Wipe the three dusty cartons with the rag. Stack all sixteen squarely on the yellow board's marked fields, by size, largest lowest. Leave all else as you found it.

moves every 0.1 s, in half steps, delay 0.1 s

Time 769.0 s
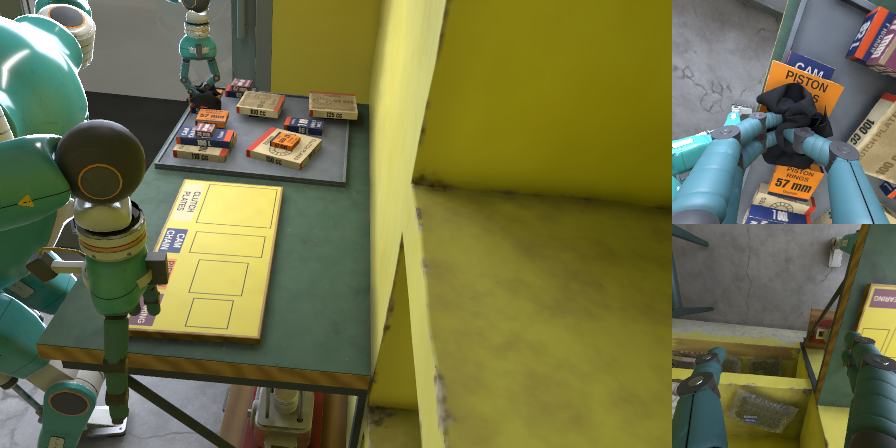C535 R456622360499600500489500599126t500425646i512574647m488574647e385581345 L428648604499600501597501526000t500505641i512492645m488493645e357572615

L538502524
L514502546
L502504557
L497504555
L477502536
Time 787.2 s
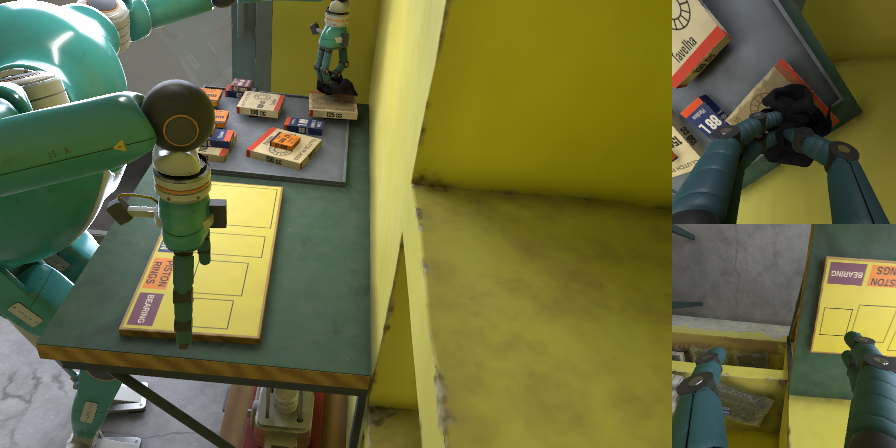C535 R466622384499600500489500599126t500425646i512574647m488574647e395581369 L509638615500600500571501571000t500505641i512492645m488493645e436588625

hold
hold
hold
hold
hold
hold
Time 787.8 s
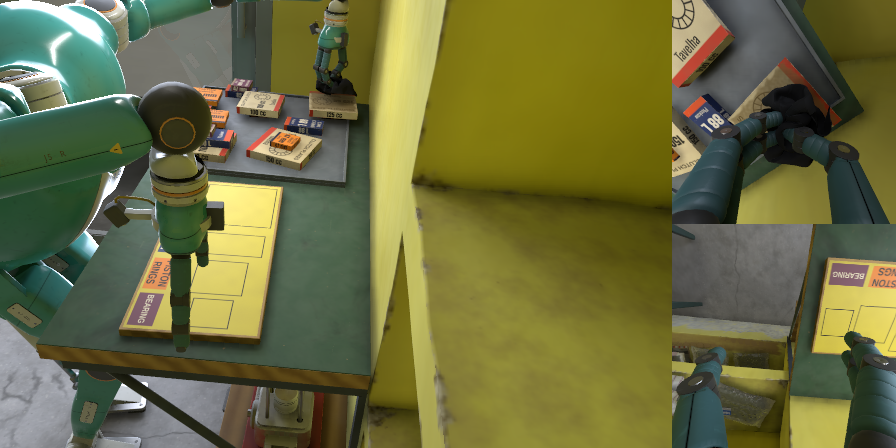C535 R466622384499600500489500599126t500425646i512574647m488574647e395581369 L509637614500600500571500571000t500505641i512492645m488493645e436588625

L508510494
L515522490
L512534490
L507538496
L503528497
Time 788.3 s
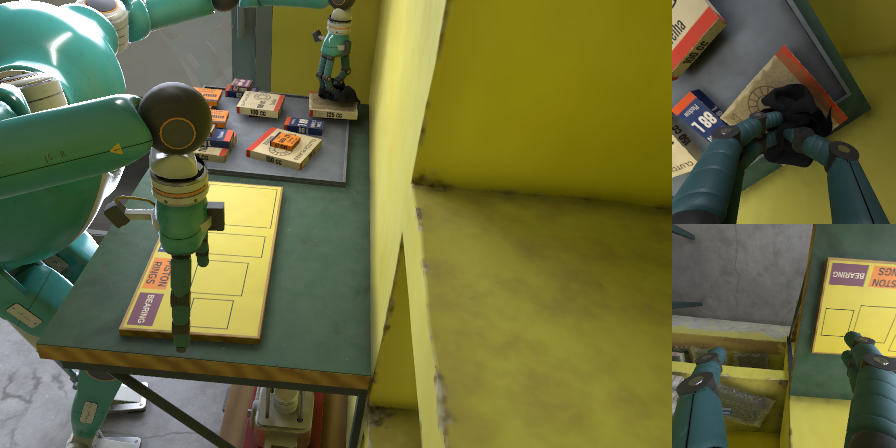C535 R466622384499600500489500599126t500425646i512574647m488574647e395581369 L511643613500600500571501571000t500505641i512492645m488493645e438590624

L501516499
L500508500
hold
hold
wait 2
L504500496
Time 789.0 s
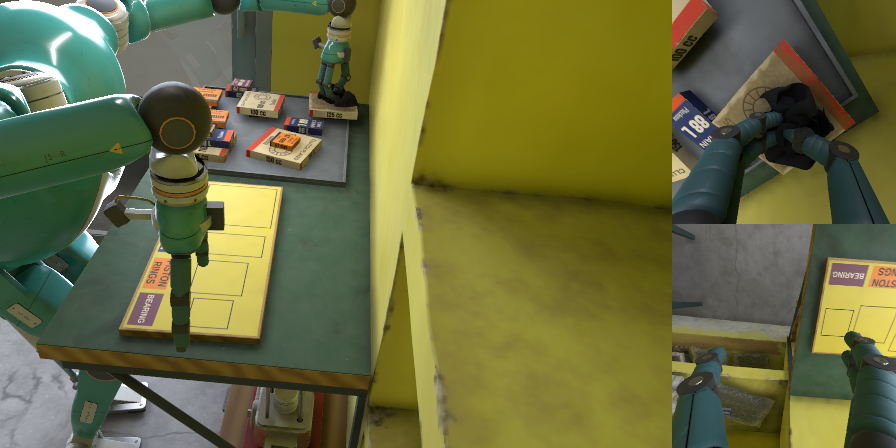C535 R466622384499600500489500599126t500425646i512574647m488574647e395581369 L511646612500600500571500571000t500505641i512492645m488493645e438592624

L508502494
L511504491
L511504497
L507504510
L499504524
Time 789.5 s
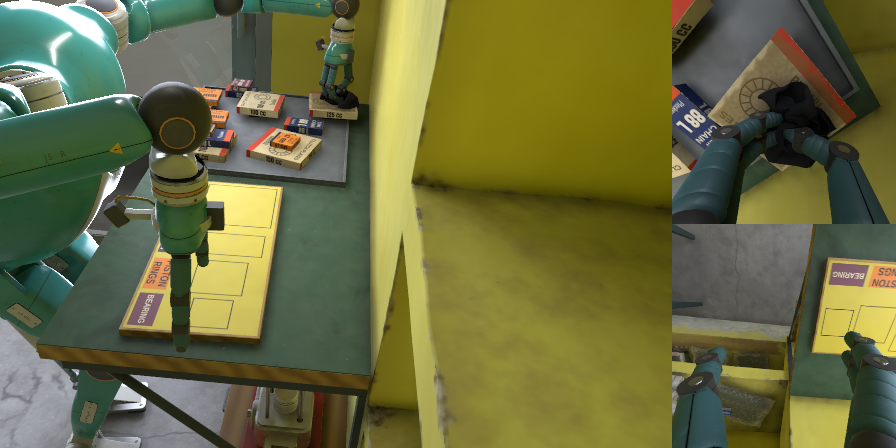C535 R466622384499600500489500599126t500425646i512574647m488574647e395581369 L514647612500600500571500571000t500505641i512492645m488493645e440593621

L486504520
L476504508
L477502492
L485502483
L498504479
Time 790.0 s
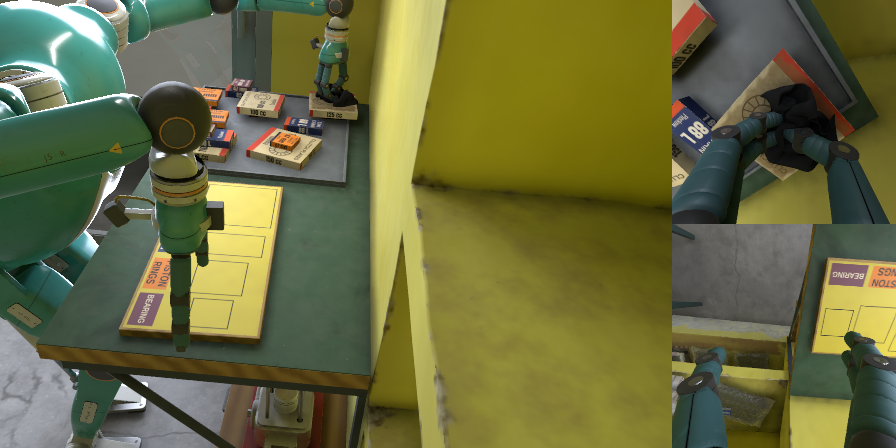C535 R466622384499600500489500599126t500425646i512574647m488574647e395581369 L509647613500600500571500571000t500505641i512492645m488493645e436592625

L511504480
L521502487
L525502496
L520504499
hold
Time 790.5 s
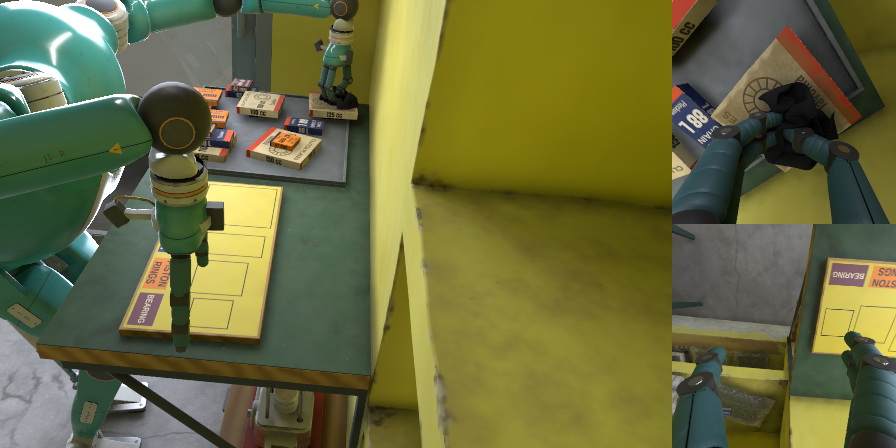C535 R466622384499600500489500599126t500425646i512574647m488574647e395581369 L513647610500600500571501571000t500505641i512492645m488493645e440593621

hold
hold
L521502484
L537502472
L528504499
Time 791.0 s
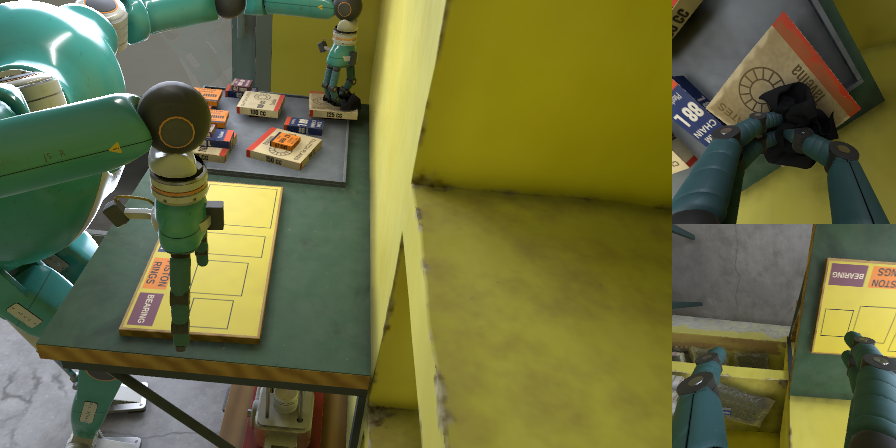C535 R466622384499600500489500599126t500425646i512574647m488574647e395581369 L517647607500600499571501571000t500505641i512492645m488493645e444593617

L510502542
L499502568
L492502567
L472504542
L448504514
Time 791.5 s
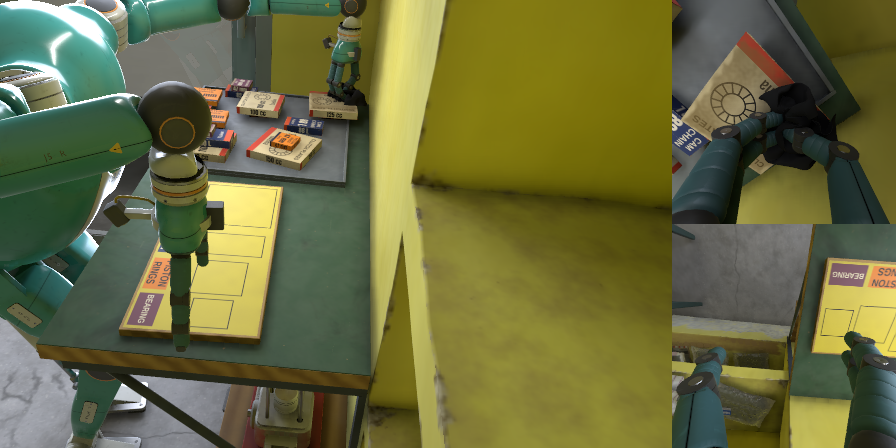C535 R466622384499600500489500599126t500425646i512574647m488574647e395581369 L516647619500600499571501571000t500505641i512492645m488493645e442593620

L432504502
L433504495
L459504470
L487504447
L501504432
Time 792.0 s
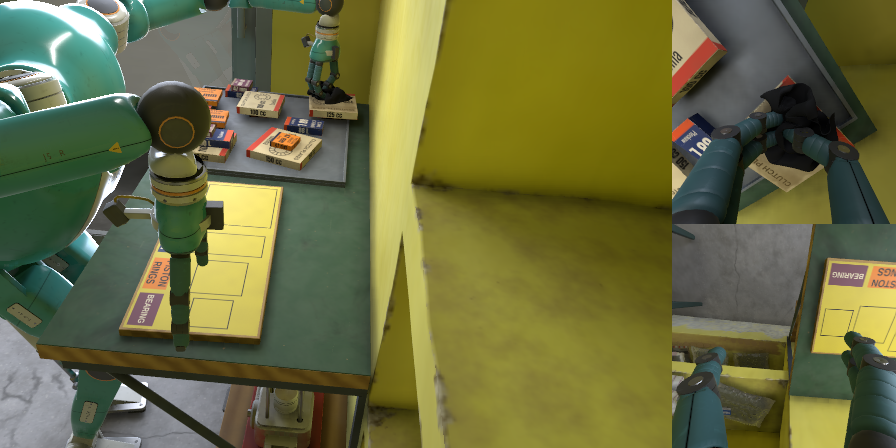C535 R466622384500600500489500599126t500425646i512574647m488574647e395581369 L504647614500600500571500571000t500505641i512493645m488493645e431592629

L507504435
L524504454
L543504475
L556502484
L558502486
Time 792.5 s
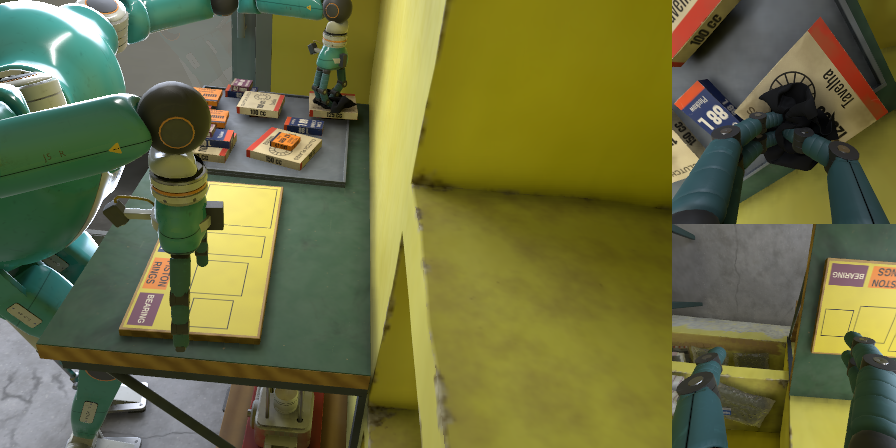C535 R466622384499600500489500599126t500425646i512574647m488574647e395581369 L512647603500600500571501571000t500505641i512492645m488493645e440593621

L556502487
L552502494
L535502524
L516502556
L505502576
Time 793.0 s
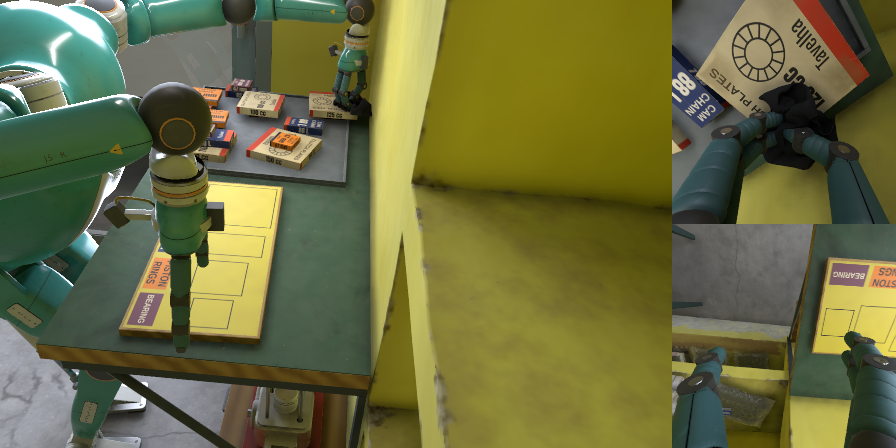C535 R466622384499600500489500599126t500425646i512574647m488574647e395581369 L522647607499600499571501571000t500505641i512492645m488493645e448594612

L504502581
L505502576
L501502569
L480502544
L458502515
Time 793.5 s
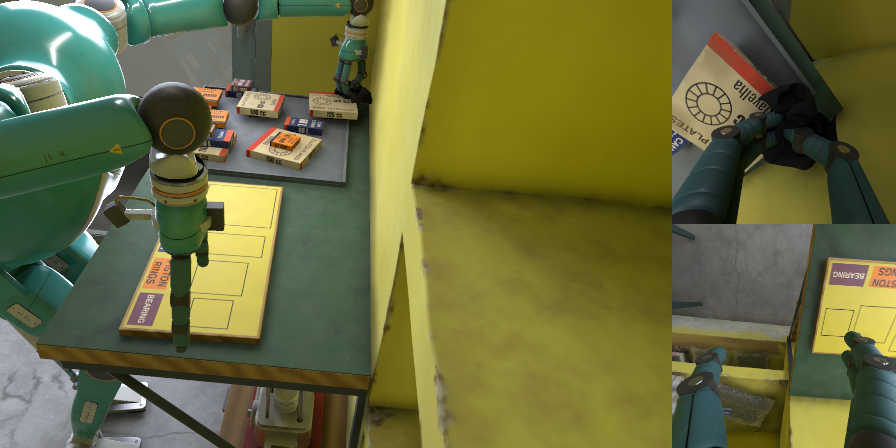C535 R466622384499600500489500599126t500425646i512574647m488574647e395581369 L521647624499600499571501571000t500505641i512492645m488493645e448594613

L442502500
L432502496
L426502497
L423502497
L434502485e443486540
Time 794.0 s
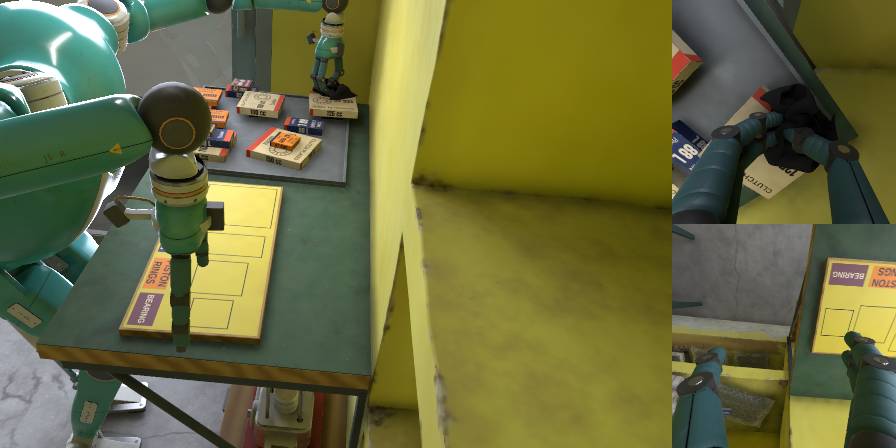C535 R466622384499600500489500599126t500425646i512574647m488574647e395581369 L503647624500600500571499571000t500505641i512492645m488493645e429592631

L466502457e475488515
L495502432
L505502422
L505502425
L503502426
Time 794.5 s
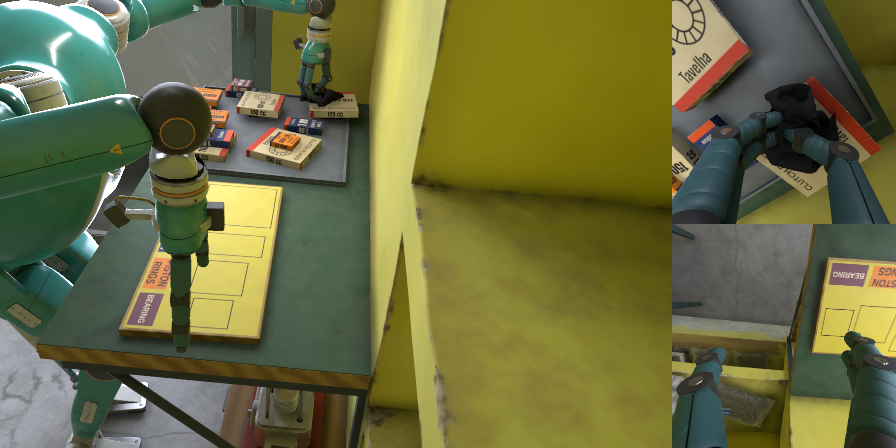C535 R466622384499600500489500599126t500425646i512574647m488574647e395581369 L499647608500600500571500571000t500505641i512492645m488493645e428591631

L514502436
L539500468
L562500495
L572504508
L571502509
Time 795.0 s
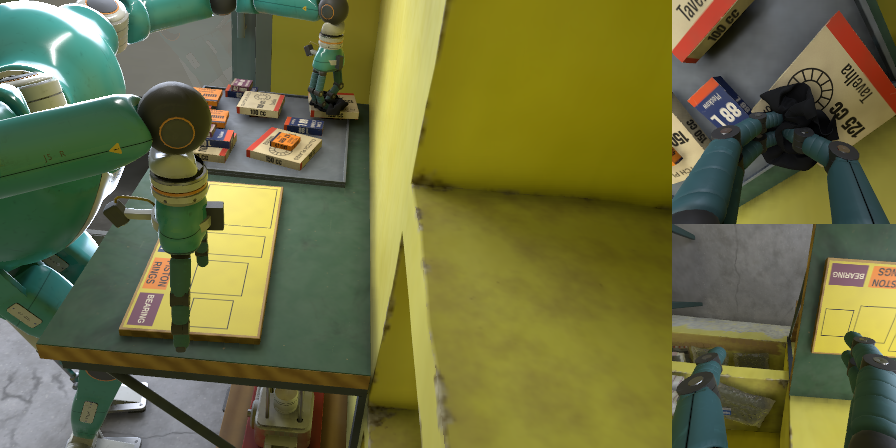C535 R466622384499600500489500599126t500425646i512574647m488574647e395581369 L510647600499600500571501571000t500505641i512492645m488493645e440593622

L571502509
L561502519
L534502543
L510502565
L501502572
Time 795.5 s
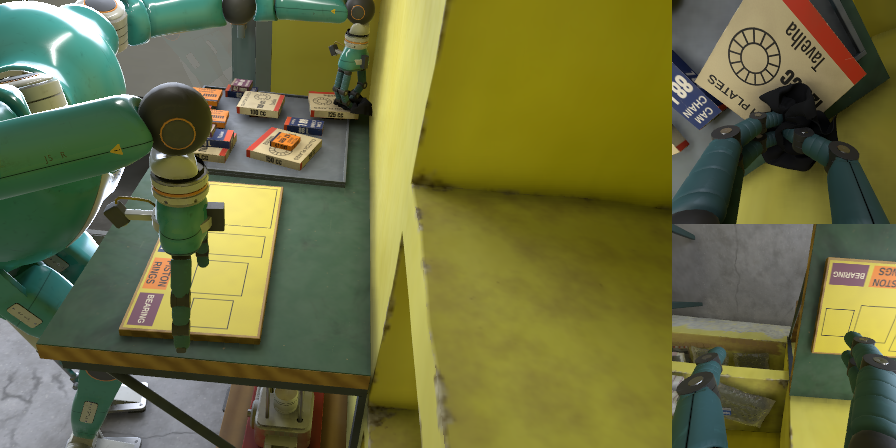C535 R466622384499600500489500599126t500425646i512574647m488574647e395581369 L522647609499600499571501571000t500505641i512492645m488493645e448594612

L499502571
L501502569
L490502560
L464502529
L439502509
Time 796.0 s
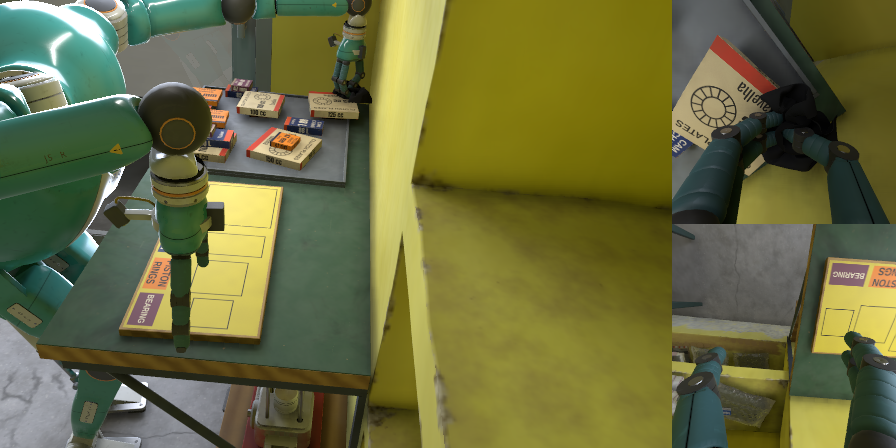C535 R466622384499600500489500599126t500425646i512574647m488574647e395581369 L519647624500600499571501571000t500505641i512492645m488493645e445594617

L429502499
L429502496
L431504495
L443504485
L469502460e479488513
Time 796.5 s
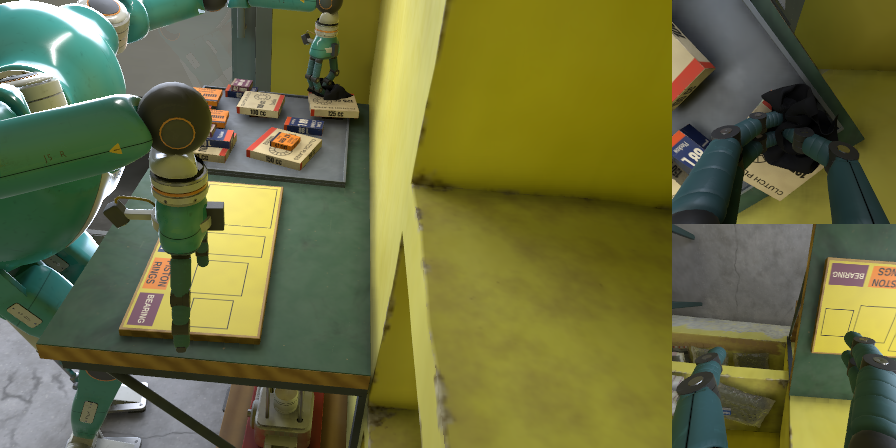C535 R466622384500600500489500599126t500425646i512574647m488574647e395581369 L501647622500600500571499571000t500505641i512492645m488493645e427592632

L494502439
L504502429
L504502429
L505500431
L515502440
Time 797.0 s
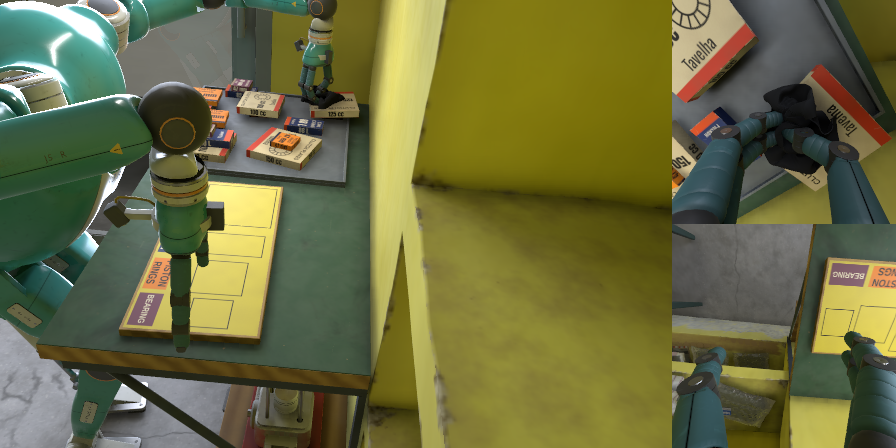C535 R466622384499600500489500599126t500425646i512574647m488574647e395581369 L500647605500600500571500571000t500505641i512492645m488493645e430591630

L539502468
L559502493
L569502502
L571502504
L569502502
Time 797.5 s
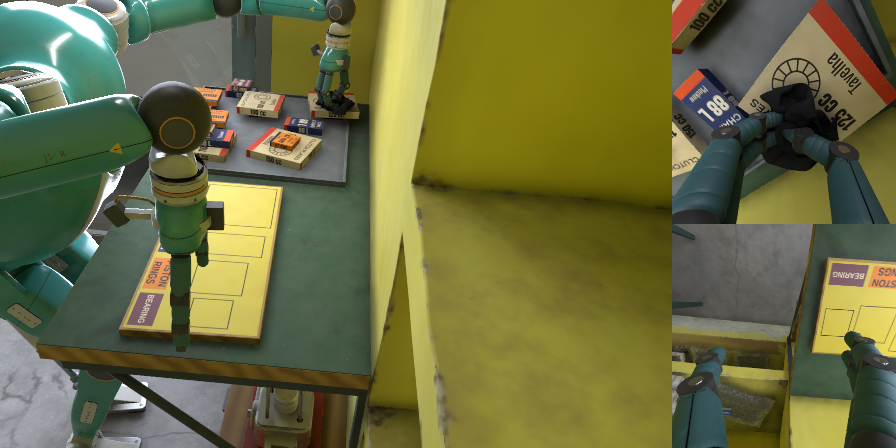C535 R466622384499600500489500599126t500425646i512574647m488574647e395581369 L514647601499600499571501571000t500505641i512492645m488493645e442594619

L558502502
L534502502
hold
hold
hold
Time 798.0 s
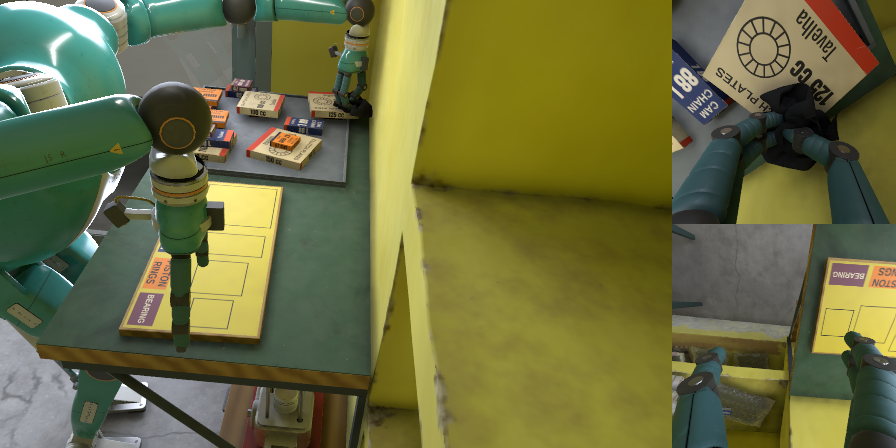C535 R466622384499600500489500599126t500425646i512574647m488574647e395581369 L522647602499600499571501571000t500505641i512492645m488493645e449594612

hold
L501486501
L497468500
L480452498
L461448488500502500500
L453462459500508500500
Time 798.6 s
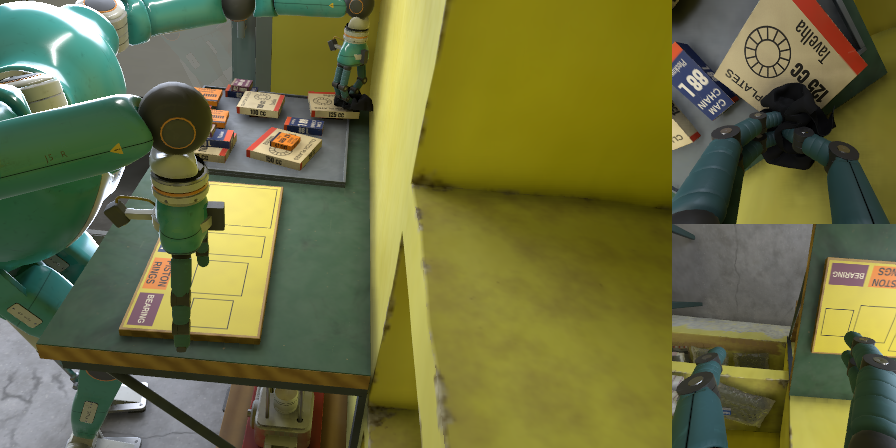C535 R466622384499600500489500599126t500425646i512574647m488574647e395581369 L519640601500600500571500571000t500505641i512492645m488493645e445590615

L458480425500514500500
L477490404500518500500
L494492393499520501500
L499498390499522501500e535494454
L499502390499522501500
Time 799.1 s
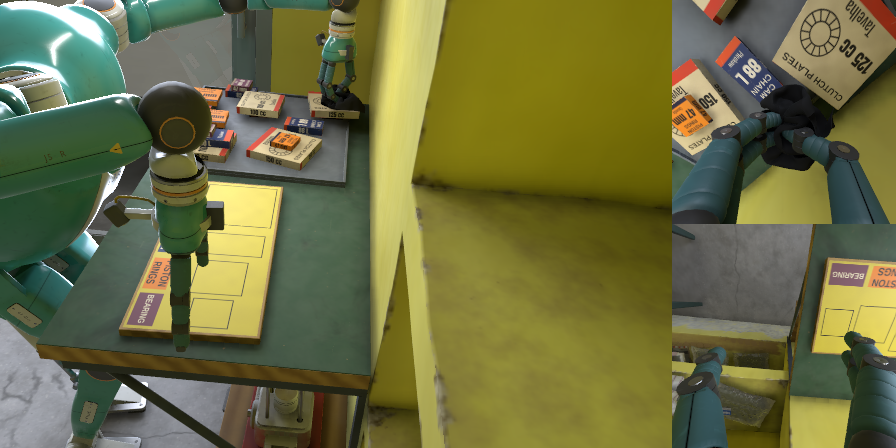C535 R466622384499600500489500599126t500425646i512574647m488574647e395581369 L512635578500600500581500559000t500505641i512492645m488493645e448588611

L502504390500520500500
L504508391500520500500
L504510391500520500500
L502510390500520500500
L502510390499522499500
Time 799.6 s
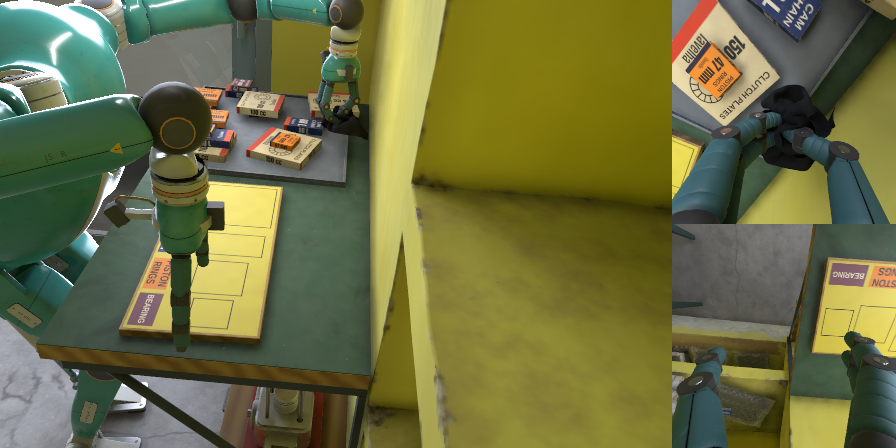C535 R466622384499600500489500599126t500425646i512574647m488574647e395581369 L513637549500600500591500542000t500505641i512492645m488493645e458589594

L501510391499522499500
L497512393500520500500
L494514390500520500500
L491514393499520499500
L487516394499520499500
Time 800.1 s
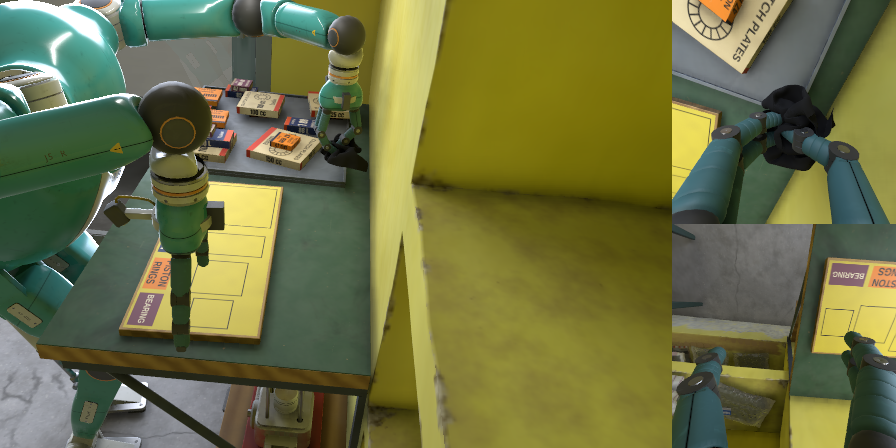C535 R466622384499600500489500599126t500425646i512574647m488574647e395581369 L513640519500600500597500524000t500505641i512492645m488493645e463591571

L487518391500520500500
L488518393500520500500
L490518403500520497500
L490518414500518497500
L491516434499512499500
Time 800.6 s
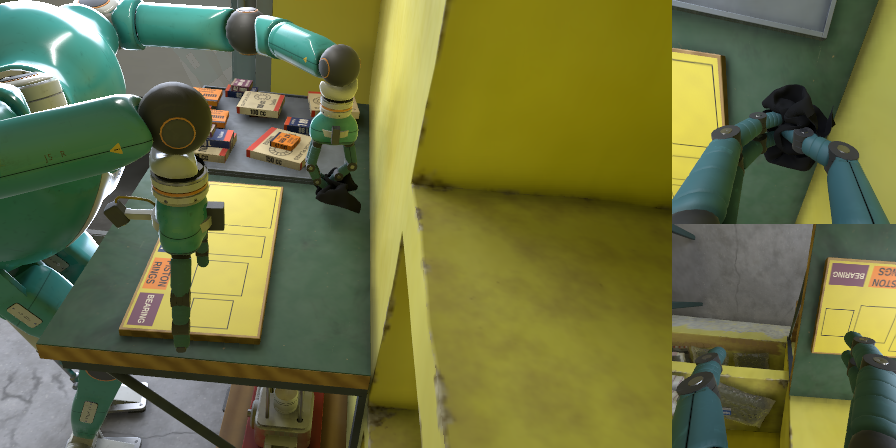C535 R466622384499600500489500599126t500425646i512574647m488574647e395581369 L509645491500600500600500505000t500505641i512492645m488493645e461592546

L494514453500508500500
L498508476
hold
hold
hold
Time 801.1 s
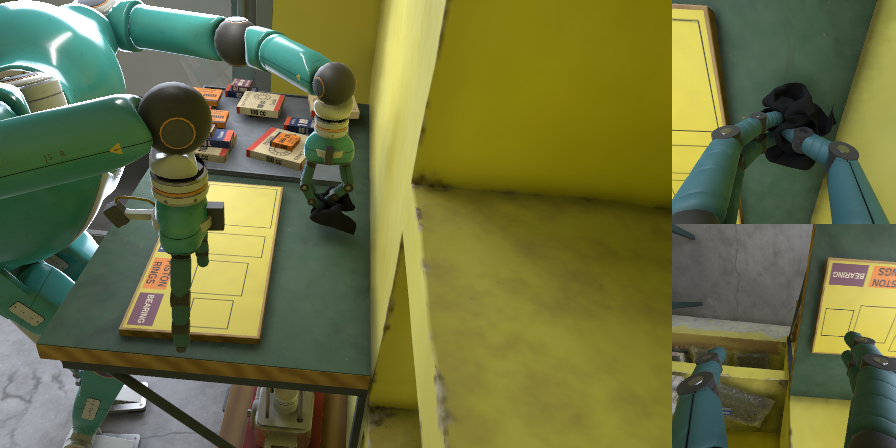C535 R466622384499600500489500599126t500425646i512574647m488574647e395581369 L508647482500600500600500500000t500505641i512492645m488493645e459593539

B500499500
B498494500
B494487500
B491479500
B489473500
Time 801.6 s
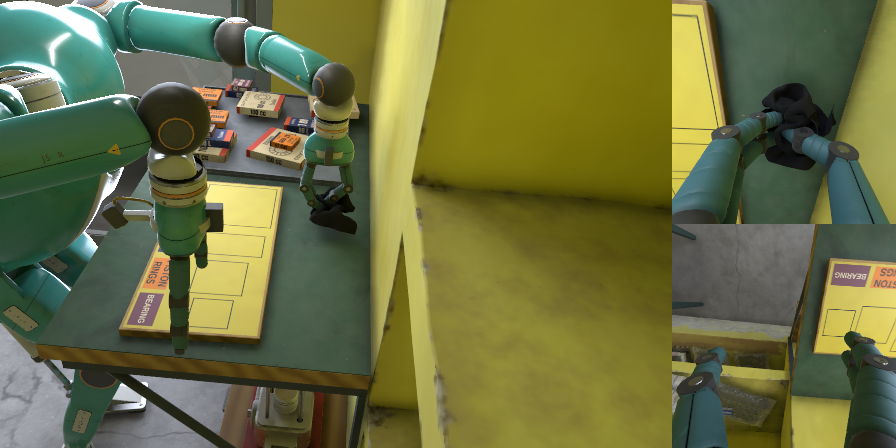C535 R465622381499600499489500599126t500425646i512574647m488574647e393581364 L507647479500600500600500500000t500505641i512492645m488493645e458593533

B488471500
B489472500
B491477500
B493483500
hold
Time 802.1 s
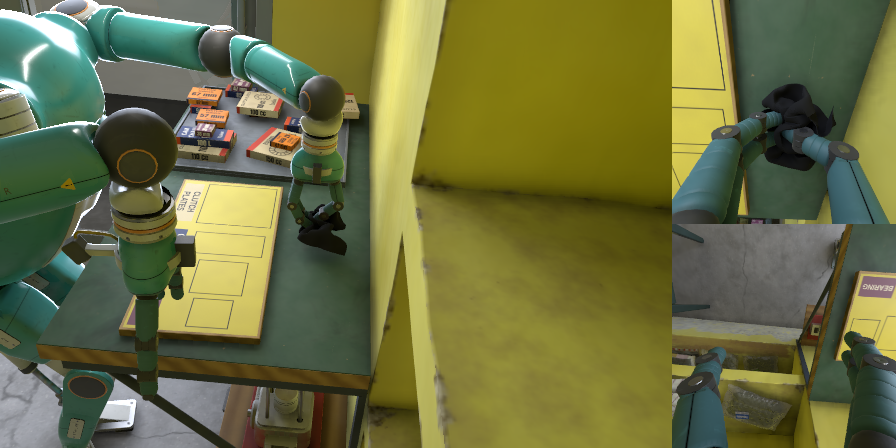C535 R460622365499600500489500599126t500425646i512574647m488574647e389581350 L503647464500600500600500500000t500505641i512492645m488493645e454593519

hold
hold
hold
hold
hold
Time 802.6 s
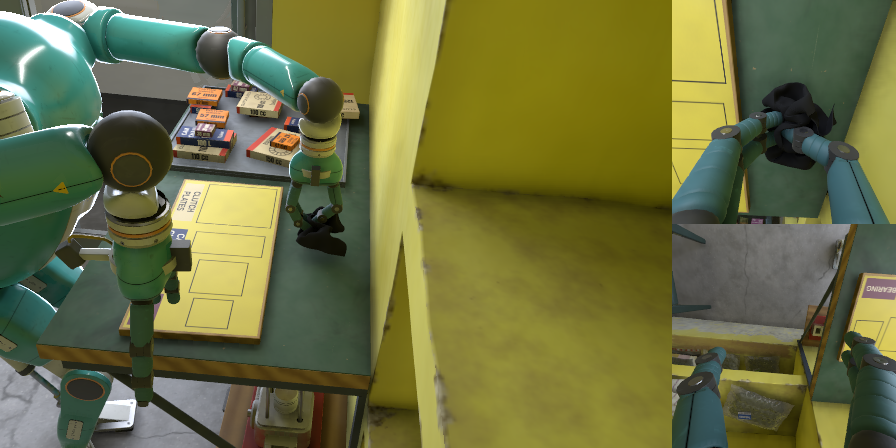C535 R460622365499600500489500599126t500425646i512574647m488574647e389581350 L503647463500600500600500500000t500505641i512492645m488493645e454593519

hold
hold
hold
L500506492
L500514486
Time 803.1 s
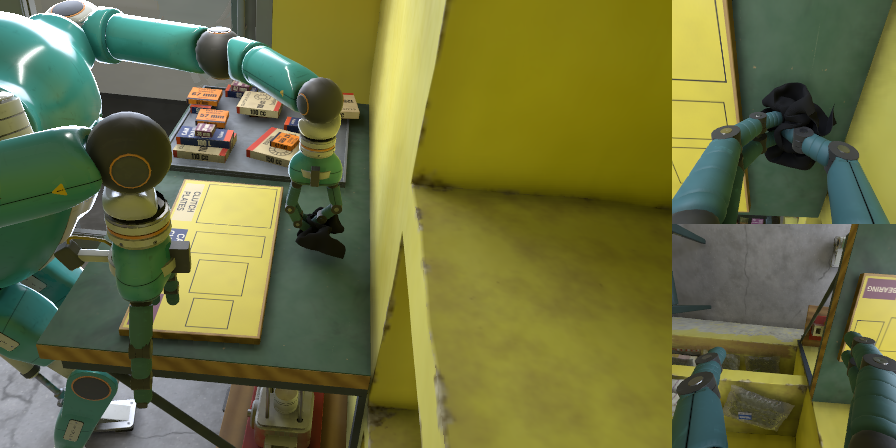C535 R460622364499600500489500599126t500425646i512574647m488574647e389581350 L503647463500600500600500500000t500505641i512492645m488493645e454593519

L500526486
L498534490
L500530494
L500522497
hold
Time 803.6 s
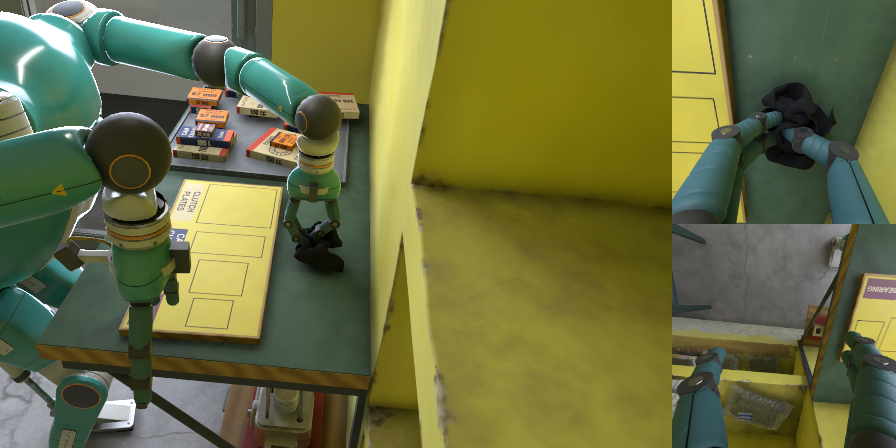C535 R460622364499600500489500599126t500425646i512574647m488574647e389581350 L503654460500600500600500500000t500505641i512492645m488493645e453597515

L500504500
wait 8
Lt500488494i500512494m500512494
Lt500509502i500493500m500493500
Lt500529505i500475502m500475502
Lt500533504i500474501m500473502
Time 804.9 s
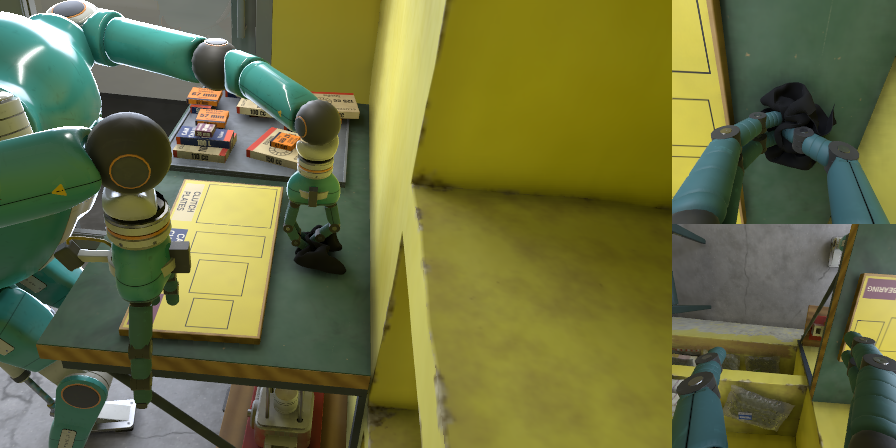C535 R460622364499600500489500599126t500425646i512574647m488574647e389581350 L503655460500600500600500500000t500507642i512490645m488491645e453597516

Lt500529502i500474501m500474501
Lt500514500i500486500m500486500
Lt500505500
Li500498500
L500498500
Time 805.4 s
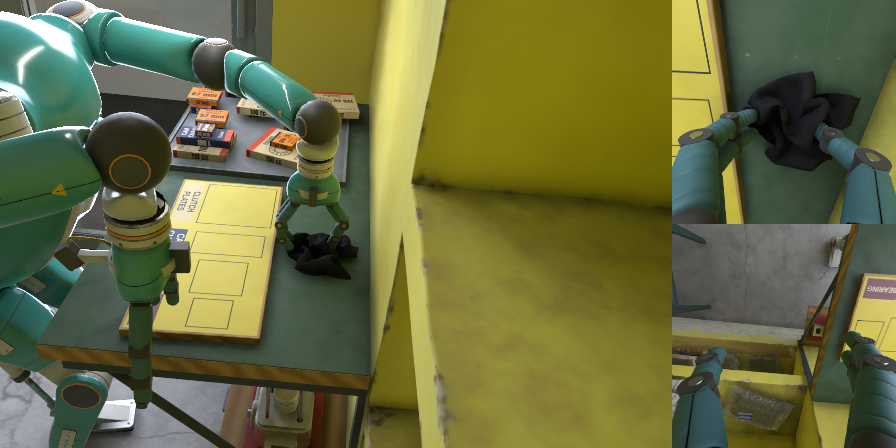C535 R460622364499600500489500599126t500425646i512574647m488574647e389581350 L503655460500600500600500500060t500539645i512462647m488462647e453597516

hold
L500498500
L500496500
L500490500
L500484500
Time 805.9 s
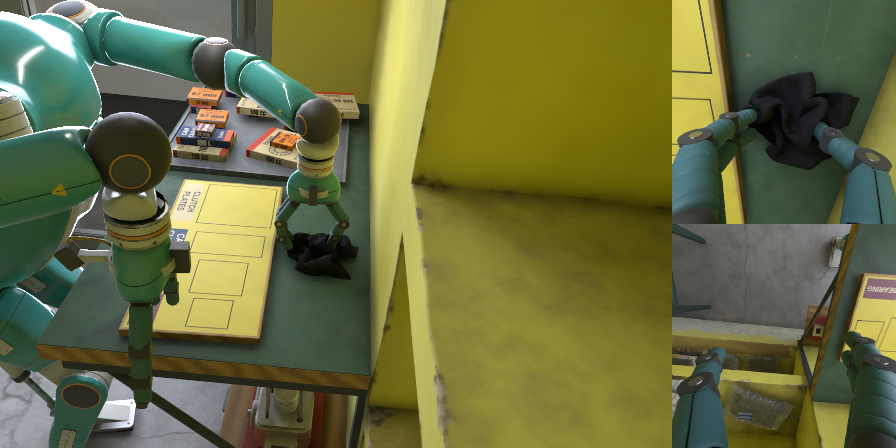C535 R460622364499600500489500599126t500425646i512574647m488574647e389581350 L503654460500600500600500500060t500539646i512462647m488462647e453597516

L500472500
L500458500
L500464500
hold
hold
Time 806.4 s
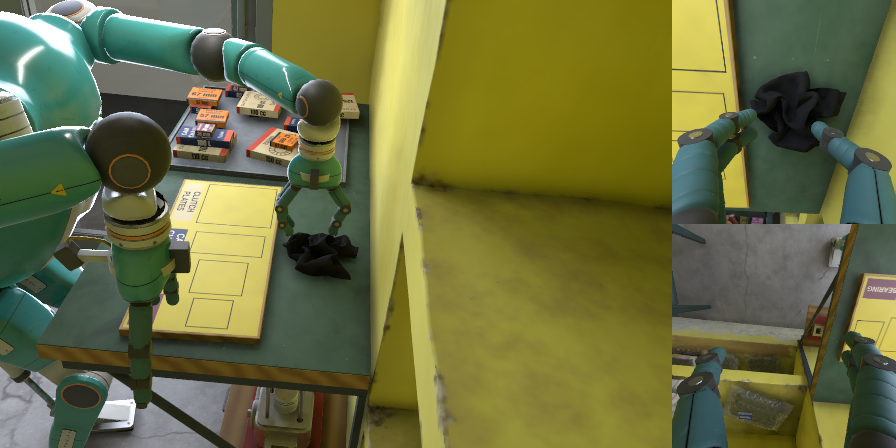C535 R460622364499600500489500599126t500425646i512574647m488574647e389581350 L503647460500600500600500500060t500539646i512462647m488462647e452593515

L493486513t500501500i500498500m500498500
L484470529t500510500i500490500m500490500
L473470555t500517500i500483500m500483500
L461482576t500515500
L455488592
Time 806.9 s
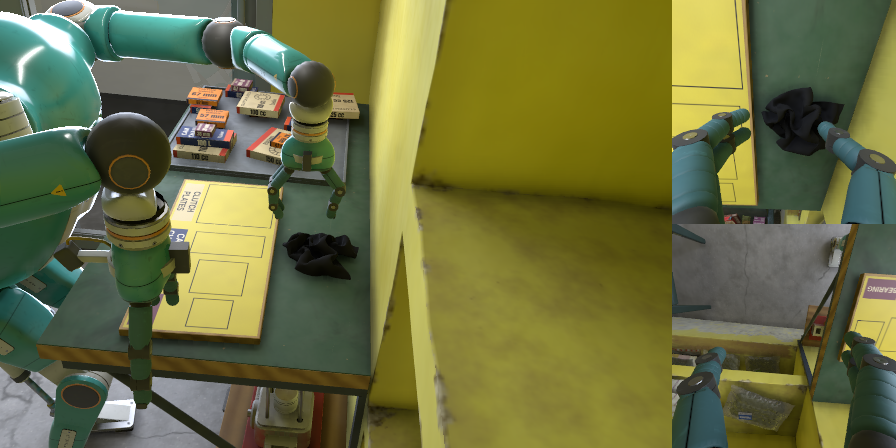C535 R460622364499600500489500599126t500425646i512574647m488574647e389581350 L497641471501600500600499500087t500553646i512449647m488449647e457590534

L452490595500502503500
L451490596
L451492596
L451492599
L449492598
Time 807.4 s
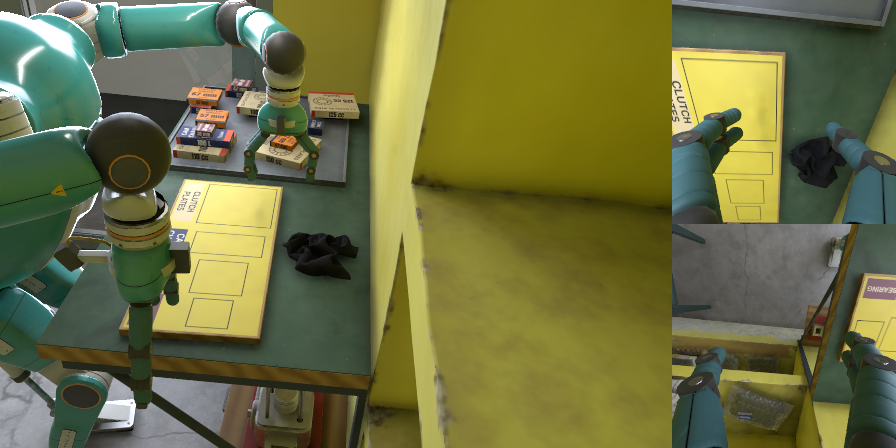C535 R460622364499600500489500599126t500425646i512574647m488574647e389581350 L484639497501600500600499499094t500556646i512445647m488445647e455590565

L449492598
L451492599
L451494599500500503500
L452492598
L452494595
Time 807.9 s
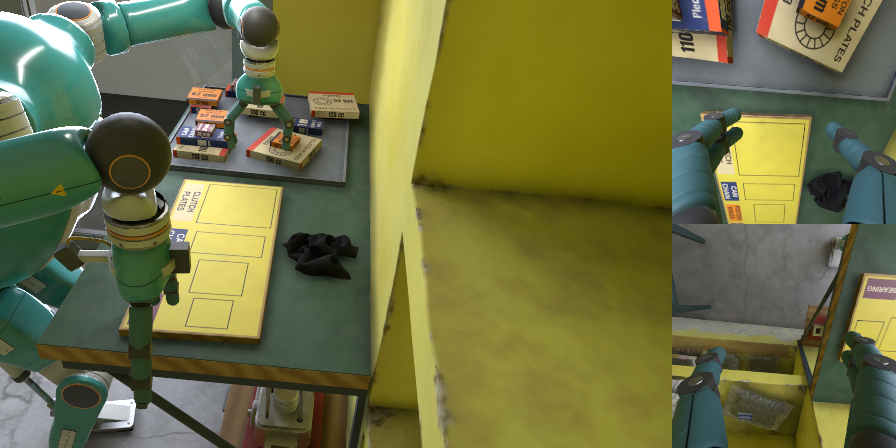C535 R460622365499600500489500599126t500425646i512574647m488574647e389581350 L470636523501600500600499499094t500556646i512445647m488445647e443589592

L451494596
L451496596
L452496598
L452498598
L452500595
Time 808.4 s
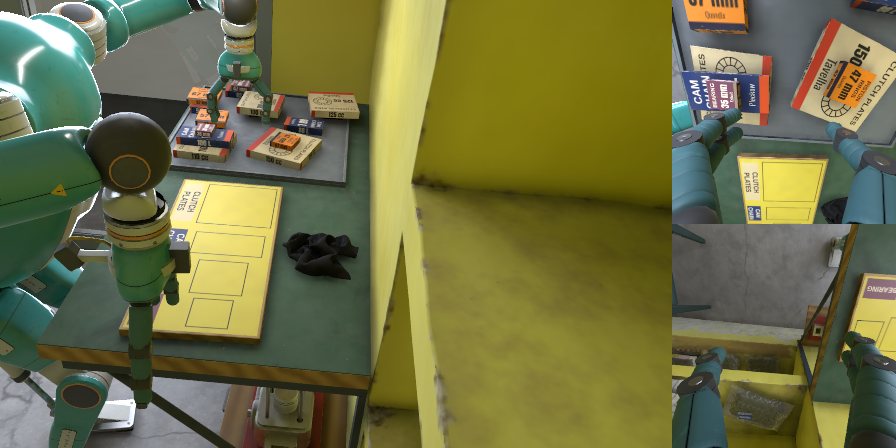C535 R460622364499600500489500599126t500425646i512574647m488574647e389581350 L457635550501600500600499499094t500556646i512445647m488445647e419587613

L451504596
L452506598
L453508596500502500500
L453510596
L451512596
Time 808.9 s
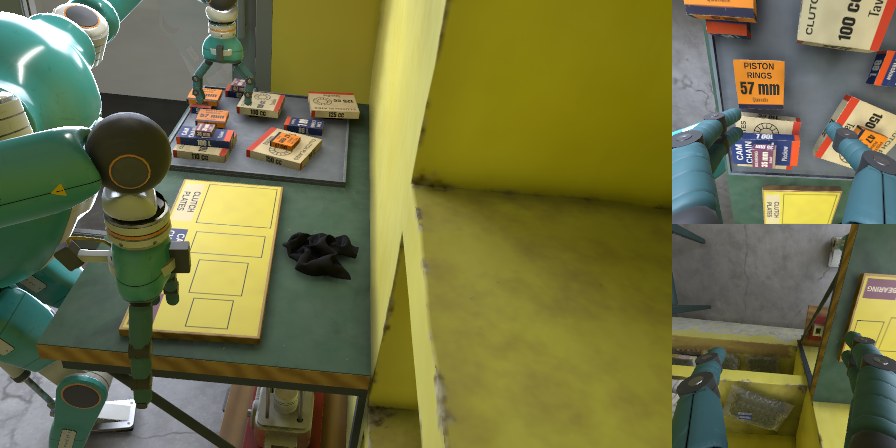C535 R460622365499600500489500599126t500425646i512574647m488574647e389581350 L444637576501600500600499498094t500556646i512445647m488445647e385577623

L451512596e389456486
L452512598
L453514596
L456514585
L465512569
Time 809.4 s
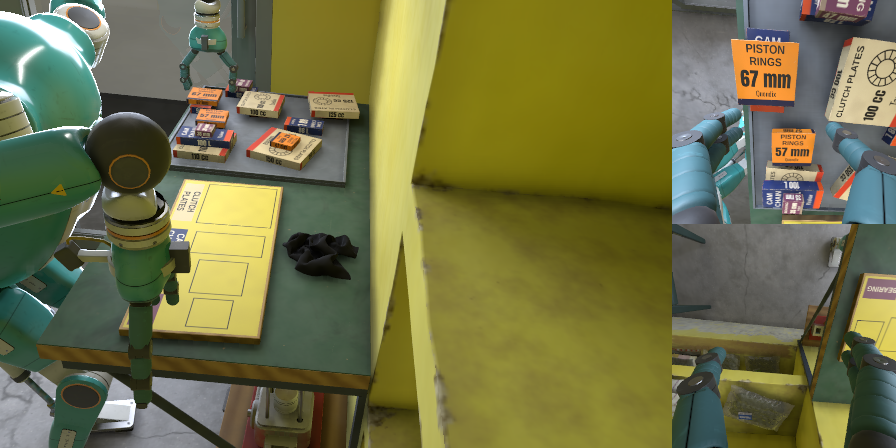C535 R460622364500600500489500599126t500425646i512574647m488574647e389581350 L431641601500600500600500498094t500556646i512445647m488445647e359567617

L475512550
L484510534
L492506517
L497502506
hold
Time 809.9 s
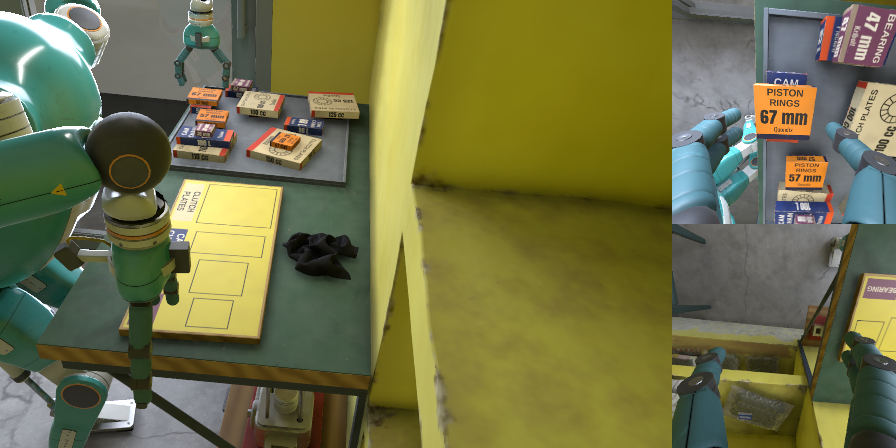C535 R460622364499600500489500599126t500425646i512574647m488574647e389581350 L427643609500600500600500498094t500556646i512445647m488445647e355565615

L500500500
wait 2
L501510501
L502520504e507510507
L502528504
L503532503
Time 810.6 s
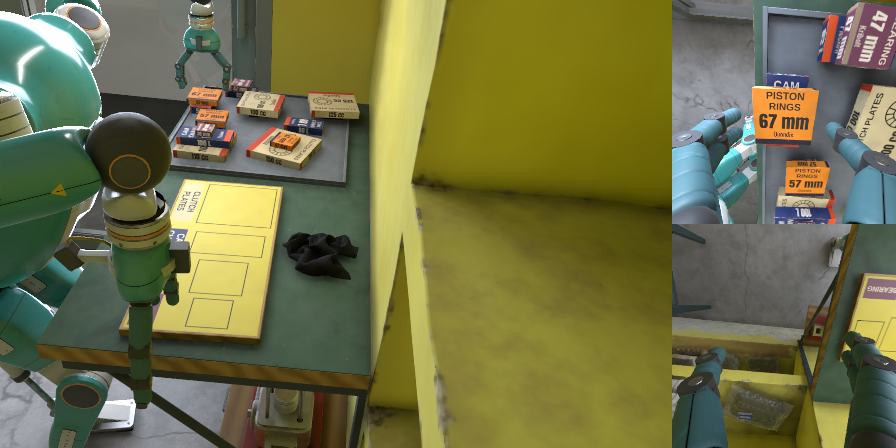C535 R460622364500600500489500599126t500425646i512574647m488574647e389581350 L427647610500600500600500498094t500556646i512445647m488445647e356566616

L500526500
L500518500
L500508500
hold
hold
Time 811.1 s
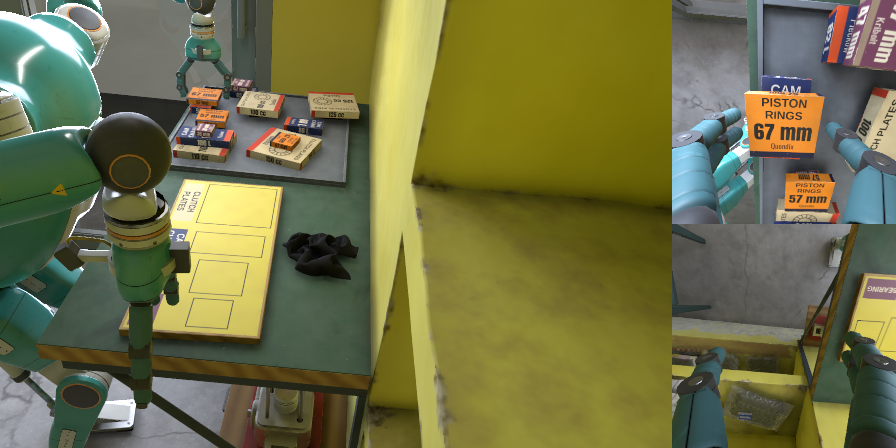C535 R460622364499600500489500599126t500425646i512574647m488574647e389581350 L427651610500600500600500498094t500556646i512445647m488445647e357566617

Lt500489500i500508500m500508500
Lt500486500i500511500m500512500
Lt500487500i500511500m500512500
Lt500494500i500504500m500505500
Lt500503500m500502500
Lt500495500i500507500m500507500
Lt500487499i500512499m500512499
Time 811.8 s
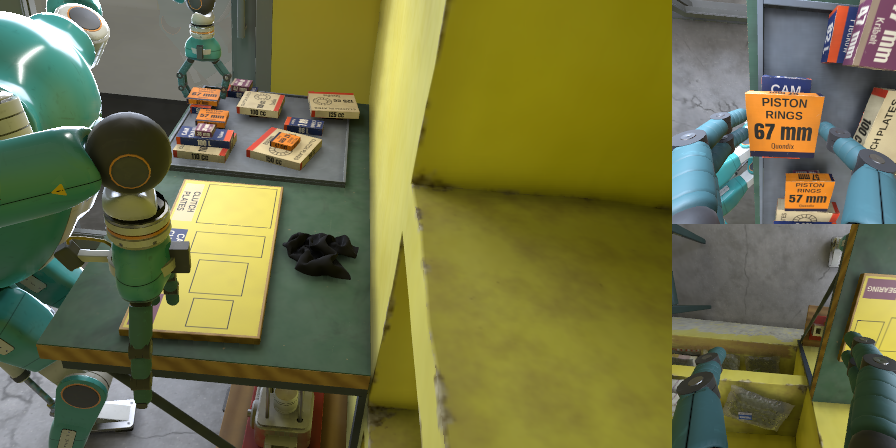C535 R460622364499600500489500599126t500425646i512574647m488574647e389581350 L427651610500600500600500498078t500548646i512453647m488453647e357566617

Lt500484499i500512499m500512499
Lt500481498i500515499m500515499
Lt500480498i500515499m500515499
Lm500516499
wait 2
L500498500
L500492500
L501480499
L504470484500504500500
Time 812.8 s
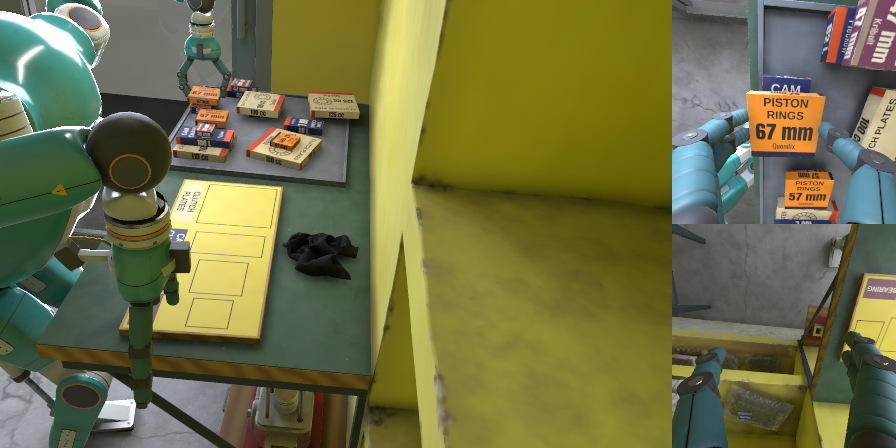C535 R460622364499600500489500599126t500425646i512574647m488574647e389581350 L427649610500600500600500498074t500547646i512456647m488456646e357566616

L512464461500510500500
L521464437499516501500
L527468416499522501500
L531474403500526500500
L531478400500526500500
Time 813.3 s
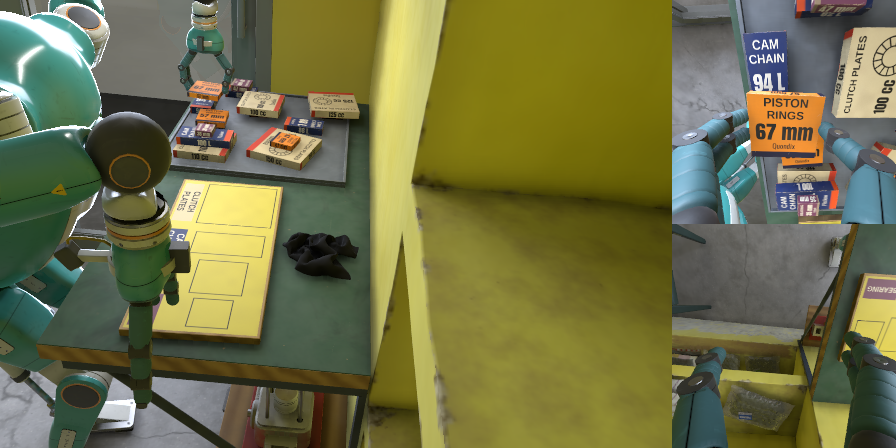C535 R460622364499600500489500599126t500425646i512574647m488574647e389581350 L433640592500600500598500482074t500547646i512456647m488456647e365569619

L531478400500526500500
L531480400500526500500
L531484400499526501500
L531490397499526501500e630544493
L528494397500526500500e631536478
